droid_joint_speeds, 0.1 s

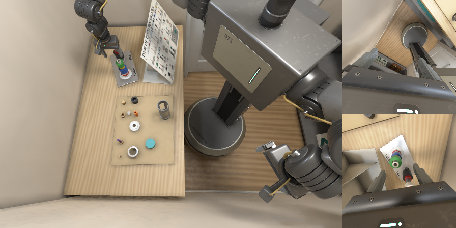R joints 107 74 -117 103 -78 2 64, 418 -541 217, 0 -1 -100, 81 -59 1, 74. L joints -11 138 38 140 -58 48 161, 304 317 471, -11 0 -99, -23 -97 3, 110. Torso joints 819. Base. Camera 530 178 1045, -17 -29 -94, -79 62 -5

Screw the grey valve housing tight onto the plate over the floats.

[-0.11, -0.44, 0.03, 0.40, 0.14, -0.07, -0.20, 0.33, -0.01, 0.00, 0.00, 0.00, 0.00, -0.01, 0.00, 0.00, 0.004, 0.000, 0.000, 0.00]
